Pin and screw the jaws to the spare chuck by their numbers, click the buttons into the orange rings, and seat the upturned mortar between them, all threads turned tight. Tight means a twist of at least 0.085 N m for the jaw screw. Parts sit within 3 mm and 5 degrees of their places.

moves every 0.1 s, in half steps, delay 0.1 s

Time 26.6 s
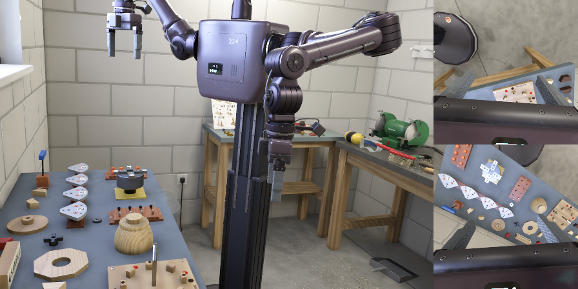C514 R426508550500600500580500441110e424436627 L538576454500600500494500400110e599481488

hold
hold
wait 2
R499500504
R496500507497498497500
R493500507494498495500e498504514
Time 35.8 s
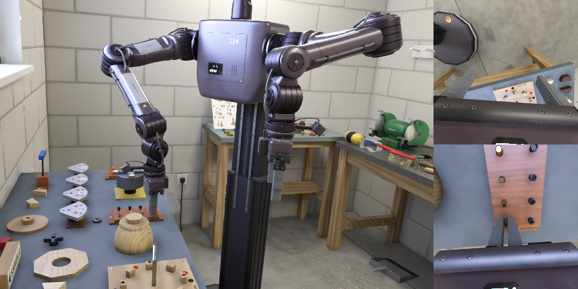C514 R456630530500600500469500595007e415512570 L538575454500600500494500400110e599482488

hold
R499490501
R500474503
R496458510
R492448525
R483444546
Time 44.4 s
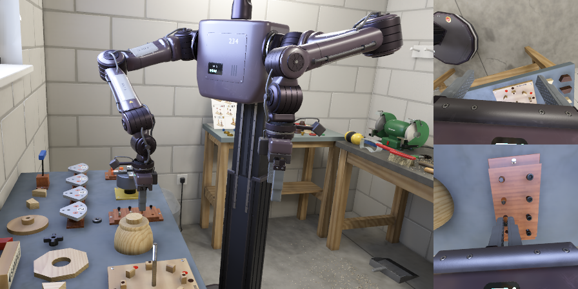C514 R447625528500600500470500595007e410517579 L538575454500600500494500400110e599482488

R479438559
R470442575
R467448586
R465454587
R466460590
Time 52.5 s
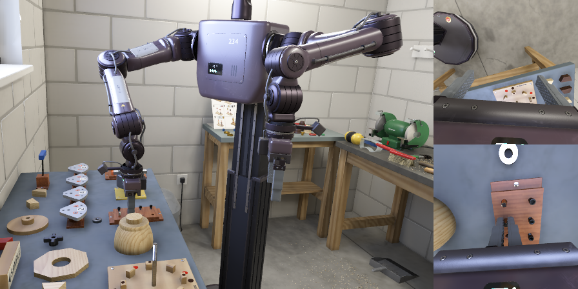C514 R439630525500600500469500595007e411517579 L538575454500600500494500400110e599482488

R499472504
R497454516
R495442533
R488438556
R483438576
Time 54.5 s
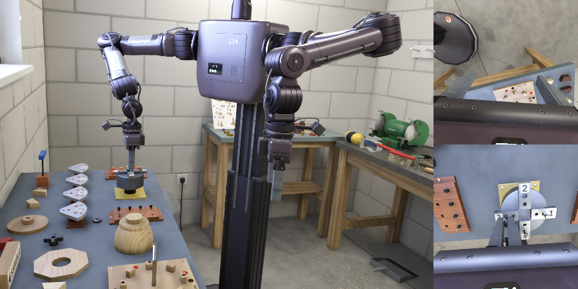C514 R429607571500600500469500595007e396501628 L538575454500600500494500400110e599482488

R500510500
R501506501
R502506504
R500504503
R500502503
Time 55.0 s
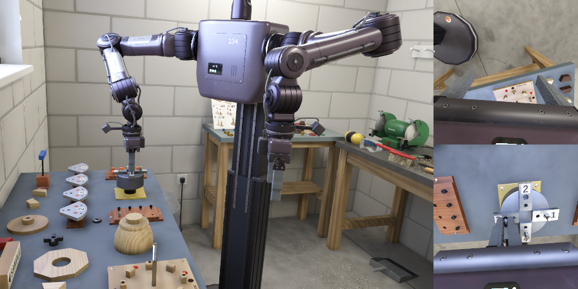C514 R429609571500600500469500595007e396502627 L537575454500600500494500400110e599482488

hold
hold
R500506503
R500510503
R500508503
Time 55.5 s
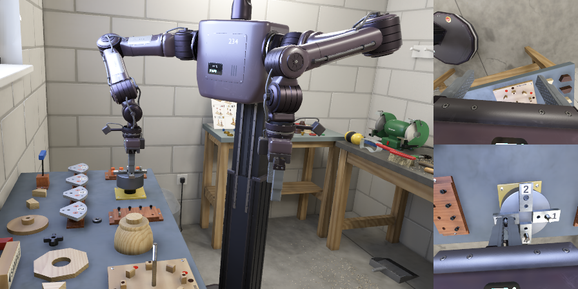C514 R428611571500600500469500595007e396502627 L538575454500600500494500400110e599482488

R501506501
hold
hold
R500502503500500500514
hold
hold
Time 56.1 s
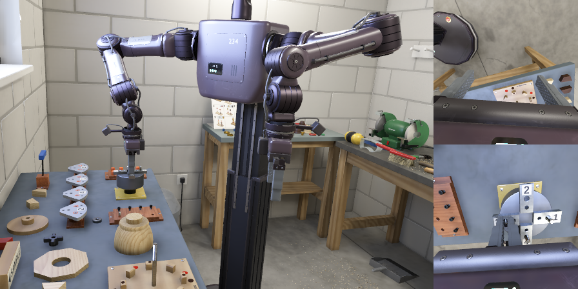C514 R428611571500600500469500595007e396503626 L538575454500600499494500400110e599482488

hold
hold
hold
R503488503
R503472503e500486500
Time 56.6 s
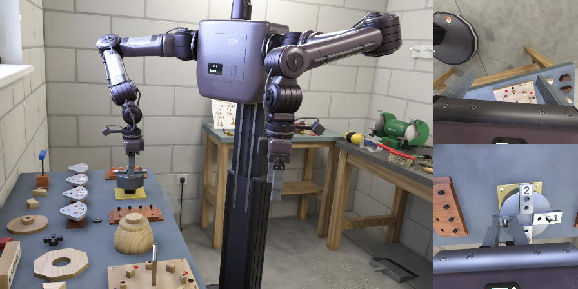C514 R428611571500600500469500595021e396503626 L537575454500600500494500400110e599482488

R501464493e500482492
R500466476
R503480449
R504498420
R504512402
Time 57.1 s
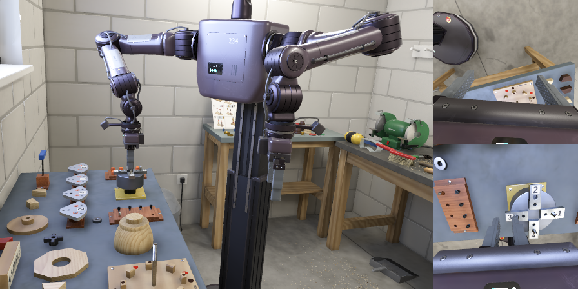C514 R429605560500600500469500595021e396500616 L538575454500600499494499400110e599482488

R504524396
R505534398
R504538402e530522401
R505542410
R504546420
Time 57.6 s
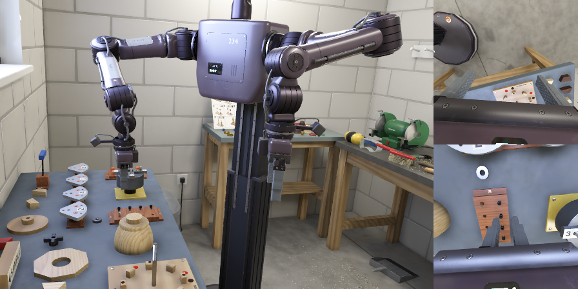C514 R430613534500600501469500595021e400505594 L538576454500600500494500400110e599482488

R504546439
R501540463
R499526486
R499510499
hold
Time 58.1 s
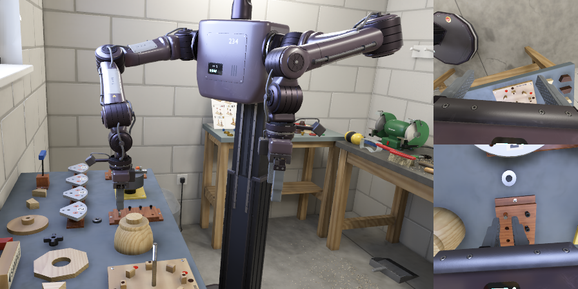C514 R431623522500600500469500595021e408512580 L538576454500600500494500400110e599482488

hold
hold
R500510503
R500520503
R499524504
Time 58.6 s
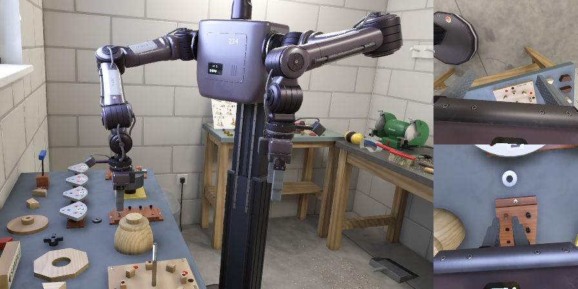C514 R431625522500600500469500595021e408513580 L538575454500600500494500400110e599482488

R499522504
R500518503
R500512503
hold
R500500503
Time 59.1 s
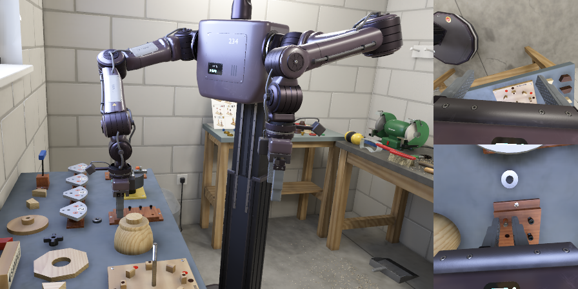C514 R430630522500600500469500595021e410516579 L538575454500600500494500400110e599482488

hold
hold
R500498503500500500479
hold
hold
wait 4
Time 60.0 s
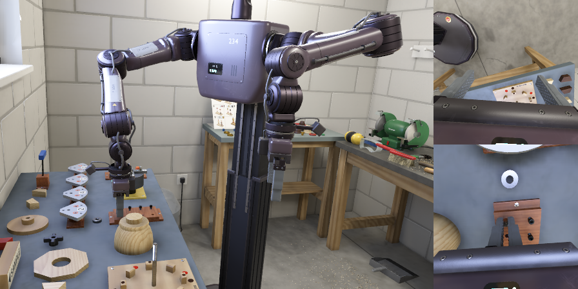C514 R431630522500600500469500595007e410516579 L538575454500600500494500400110e599482488

hold
R500490503
R500474503
R497456513
R492442533
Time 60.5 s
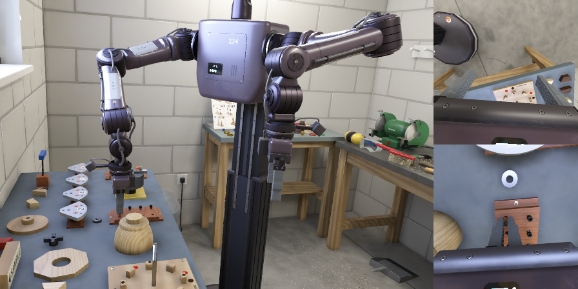C514 R431626522500600500469500595007e409515579 L538575454500600500494500400110e599482488

R485436556e464456546
R482436575
R478440588
R478446593
R477452595
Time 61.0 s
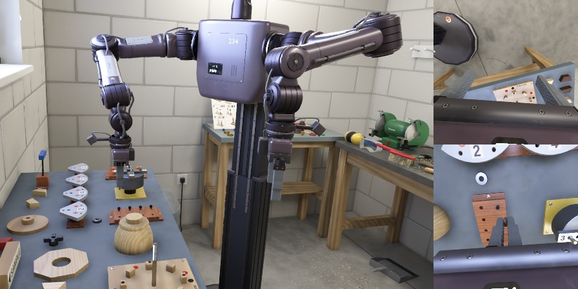C514 R426609540500600500469500595007e399504596 L538575454500600500494500400110e599482488

R476456596
R476466599
R476474602
R477490595
R481510582
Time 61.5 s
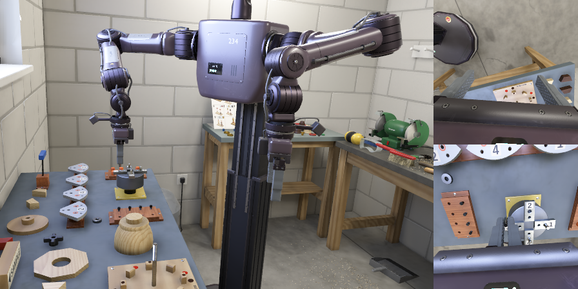C514 R419600567500600500469500595007e396498626 L538575454500600500494500400110e599482488

R486526557
R492534530
R496526510
R500512503
hold
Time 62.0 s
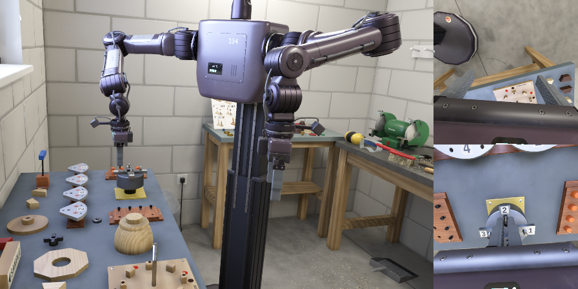C514 R416606577500600500469500595007e398499639 L537575454500600500494500400110e599482488

hold
hold
R501504501
R500510500
R500510500e495498490
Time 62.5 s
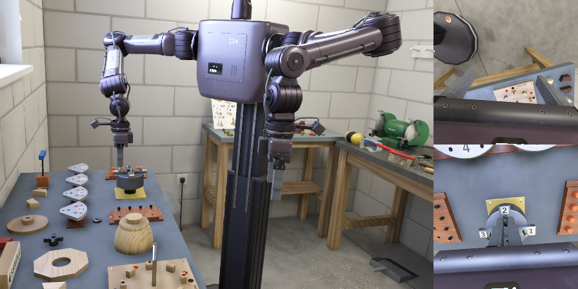C514 R416608577500600500469500595007e398500638 L538575454500600499494499400110e599482488

R500508503e497496489
R501506501
R503504503
R500502503
hold
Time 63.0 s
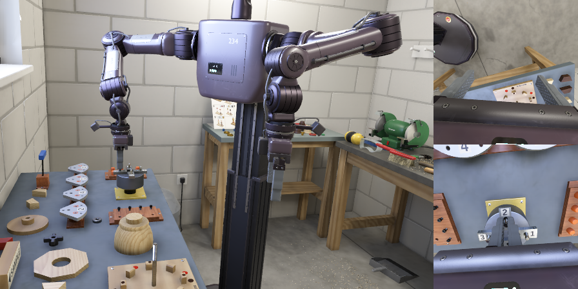C514 R417609577500600500469500595007e398499637 L538575454500600500494500400110e599482488

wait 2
R500504503
R500510503
R500510503
R500506503
hold
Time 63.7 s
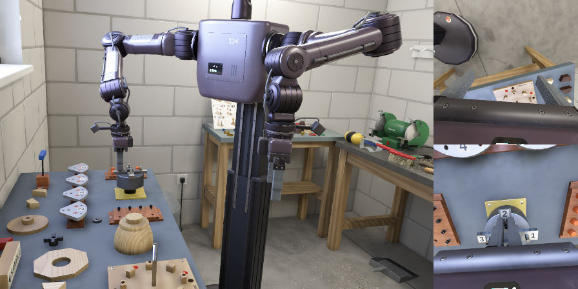C514 R416611577500600500469500595007e398500636 L538575454500600500494500400110e599482488

hold
R500502503500500500514
hold
hold
hold
hold
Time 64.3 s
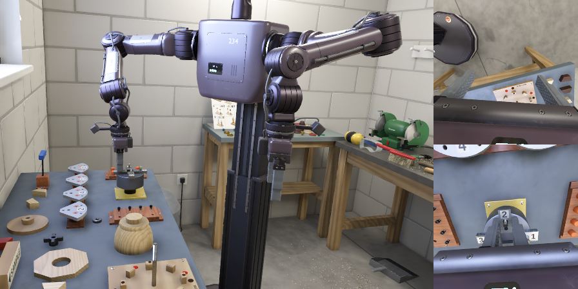C514 R416612577500600500469500595021e398500636 L537575454500600500494500400110e599482488

R501498501
R501492501
R501484501
R501480501
R501478501
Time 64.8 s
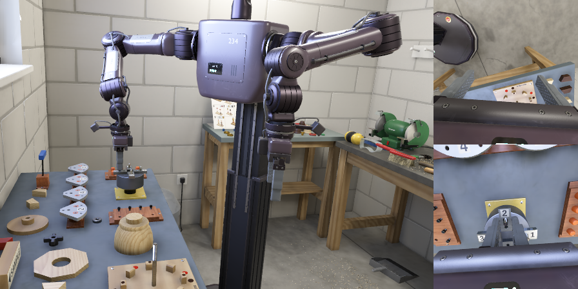C514 R416609577500600500469500595021e398499637 L538575454500600499494500400110e599482488

R500482503
hold
R501498501
hold
hold
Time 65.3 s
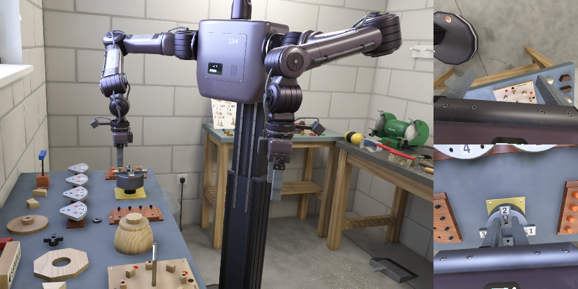C514 R416607577500600500469500595021e398499638 L537575454500600500494500400110e599482488

hold
R491486510500492500540
R479474521500482500540
R458478535500466500540
R438490552500450500540
R424500558499442501540
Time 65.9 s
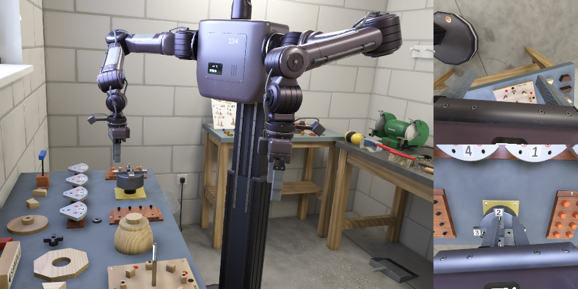C514 R411603581500600500456500590029e400497645 L538575454500600500494500400110e599482488

R421510561500436500540
R421516561500434500539
R423520560500434500500
R426522560500434500500
R427526558500436500500
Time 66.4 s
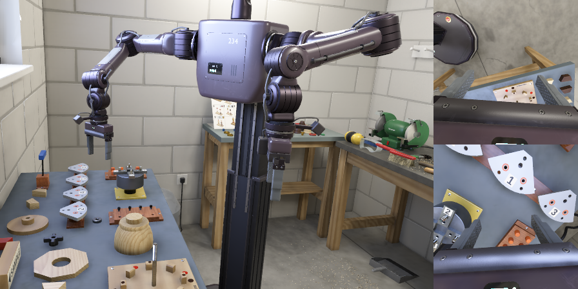C514 R390606597500600500413500550096e407497658 L537575454500600499494499400110e599482488

R426530560499436501500
R428532557500434503500
R436534550501438501500
R446534543500444500500
R463530529499458501500
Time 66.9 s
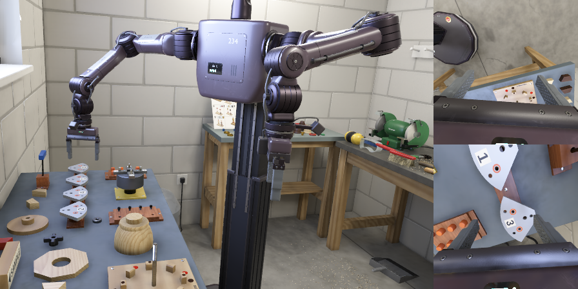C514 R370615613500600500400500491097e406498657 L537575454500600499494499400110e599482488

R481524518500474503500
R495512509501488501500
hold
R503498500
hold
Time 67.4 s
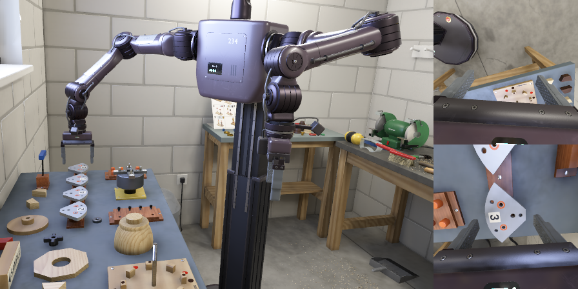C514 R364620617500600500405500469097e404499654 L537575454500600499494499400110e599482488

hold
hold
R503498500
R504498498
hold
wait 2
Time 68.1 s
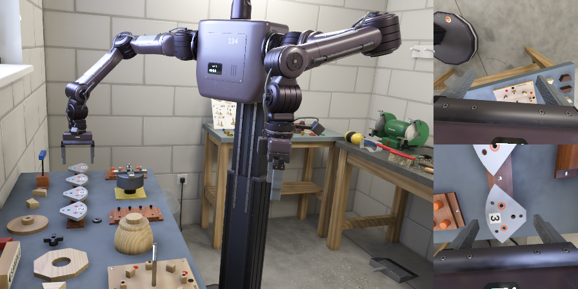C514 R364620617500600500405500469097e404499654 L537575454500600499494499400110e599482488

R501508501
R501518501
R503522500
R503522500
R501516501
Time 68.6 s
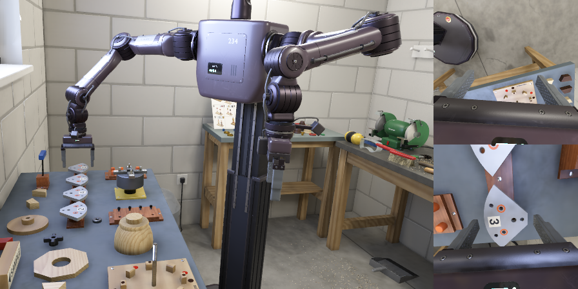C514 R364625617500600500405500470097e403500651 L537575454500600499494499400110e599482488

R503510503
hold
hold
hold
R501498499500500500460
R501498499500500500460
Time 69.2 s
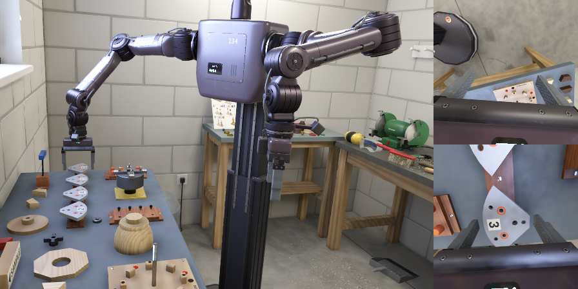C514 R364627617500600500405500470097e402501649 L537575454500600499494499400110e599482488

R501498501500500500460
hold
hold
R501498501499500501460
R503498500500500500490
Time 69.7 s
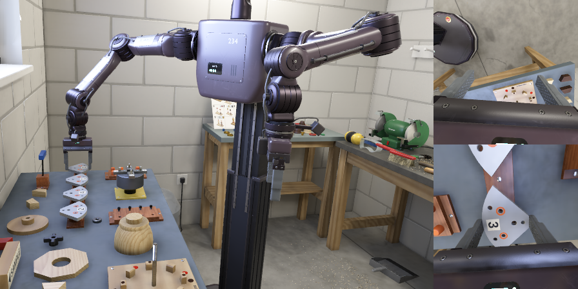C514 R364627617500600500405500470079e402501649 L537575454500600499494499400110e599482488

R503498500500500500490
R503490500500500500490
R501474501
R510458495500504500500
R523448486500510500500
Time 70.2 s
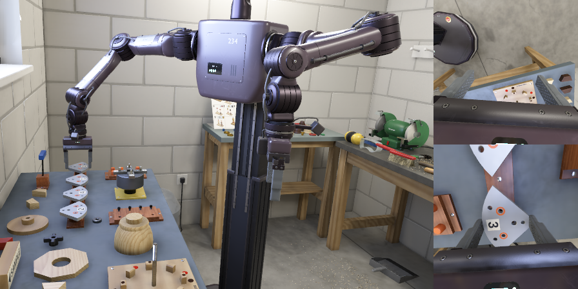C514 R364624617500600500405500470078e404500653 L537575454500600499494499400110e599482488

R542446471499522501500
R561450455500536500500
R575456446500548500500
R579462442499552499500
R580468443499554499500
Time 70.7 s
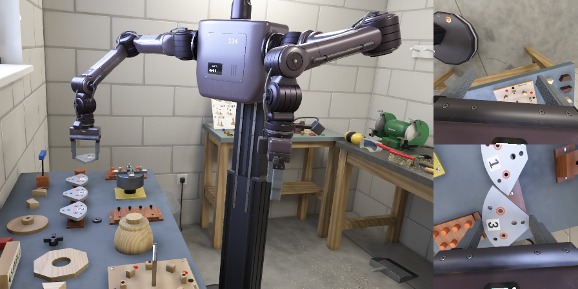C514 R379611606499600500400499501078e408497659 L537575454500600499494499400110e599482488

R582470441500556500500
R583474440501556499500
R583478440499556499500
R583480440499556499500
R583482440500556500500
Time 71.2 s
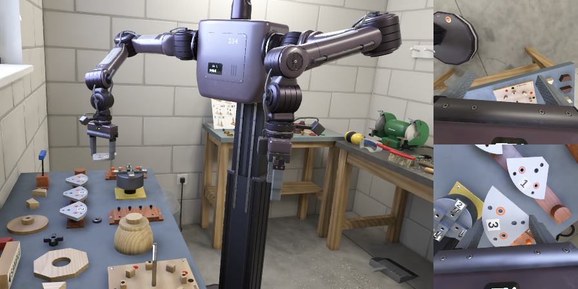C514 R399604591500600500412500547078e405498655 L537575454500600499494499400110e599482488

R583486440500556500500e469506430
R583490440500558500500e469506421
R579496444500556500500e474512415
R575504449500552497500e481514413
R559510458499542499500
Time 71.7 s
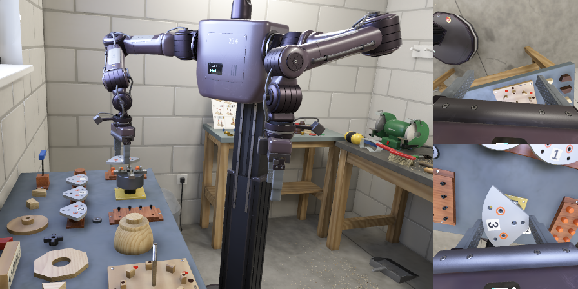C514 R421602574499600500447499585078e398500636 L537575454500600499494499400110e599482488

R535518475500530500500
R516518491500518500500
R507506498
hold
R500498503
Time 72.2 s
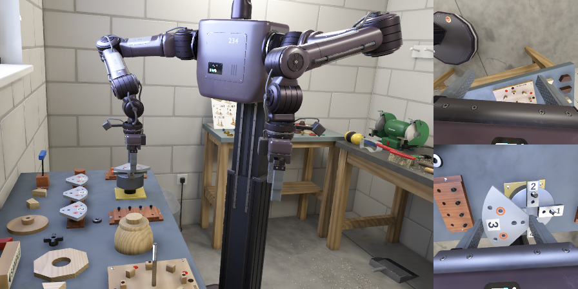C514 R430605567500600500470500595078e396504624 L538575454500600500494500400110e599482488

hold
hold
hold
R497498503
hold
hold
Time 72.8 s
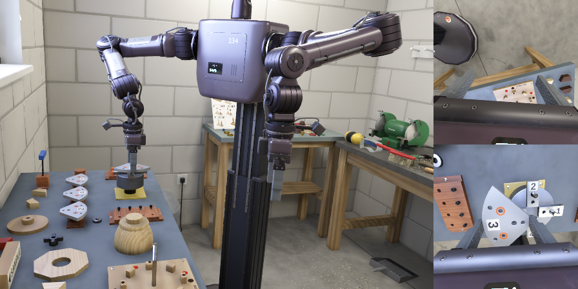C514 R430605567500600500469500595078e396504625 L538575454500600500494500400110e599481488

hold
R502504504
R500510506
R499510504
R500508503
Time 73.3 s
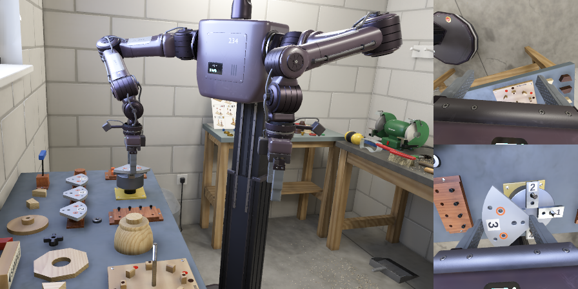C514 R430607568500600500470500595078e396504625 L538575454500600500494500400110e599481488

R501506501
R501504501
hold
hold
hold
R500504503
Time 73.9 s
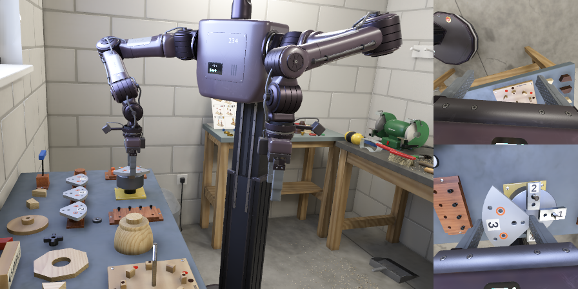C514 R430608568500600500470500595078e396505624 L538575454500600500494500400110e599481488

R500510503
R500512503
R501510501
R501508501
R500504503
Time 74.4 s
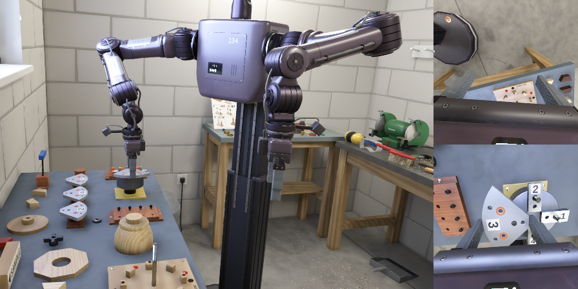C514 R430611567500600500470500595078e396506623 L537575454500600500494500400110e599481488

hold
hold
hold
R500502503500500500518
hold
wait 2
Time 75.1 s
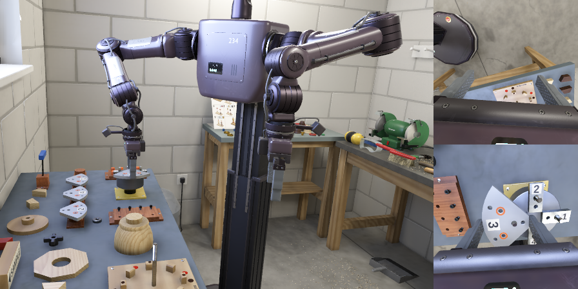C514 R430611567500600500469500595078e396506624 L538575454500600500494500400110e599481488

hold
hold
R502490504
R502474504
R493462505500504500500
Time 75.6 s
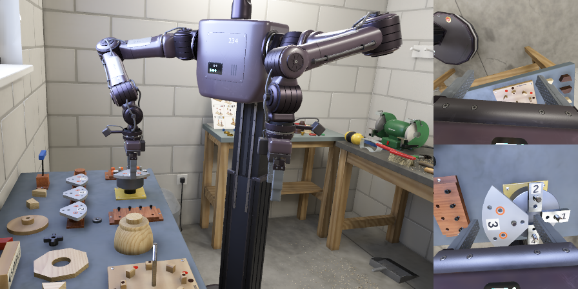C514 R430610568500600500469500595096e396506624 L538575454500600500494500400110e599482488

R476458508500514500500
R451464516500530500500
R422476524500550500500
R404488530500566500500
R398500533500572500500
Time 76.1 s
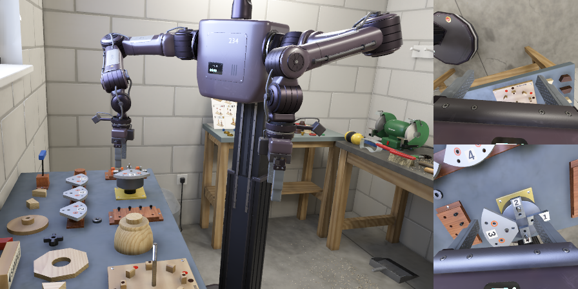C514 R416602571500600500499500600096e397501634 L538575454500600500494500400110e599481488

R398510533499574501500
R400516531499576501500
R402524528500576500500
R407534529500576500500
R416544525500572500500e493506481
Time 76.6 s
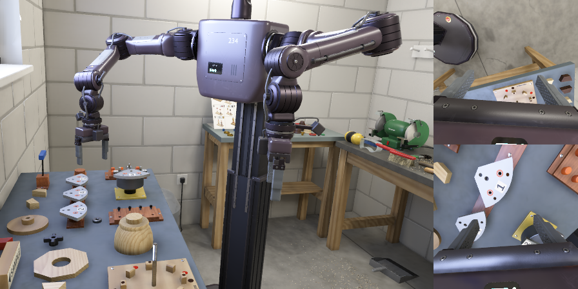C514 R386607580500600500571500570096e400501643 L537575454500600499494499400110e599481488

R430554521500570500500
R453552514499558501500
R478546510500540503500
R495528503500522503500
R501510501
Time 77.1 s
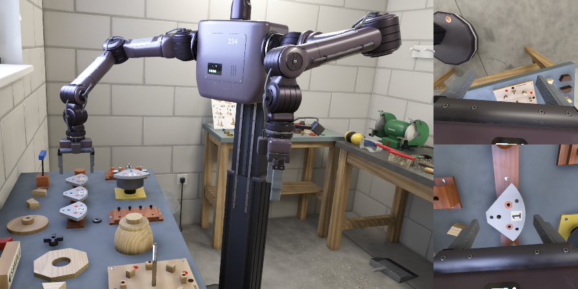C514 R374620583500600500595500531096e399505638 L537575454500600499494499400110e599482488

hold
hold
hold
hold
R501508501
R501518501
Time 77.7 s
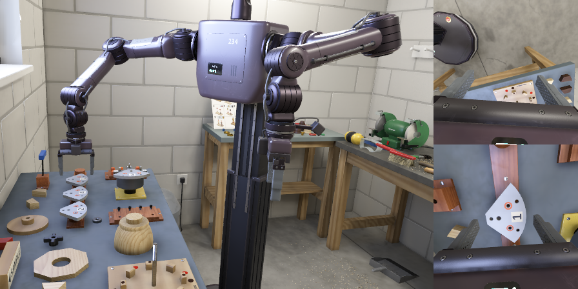C514 R374621583500600500595500530096e399505638 L537575454500600499494499400110e599482488

R503522503
R501522501
R501516501
R501510501
R501504501
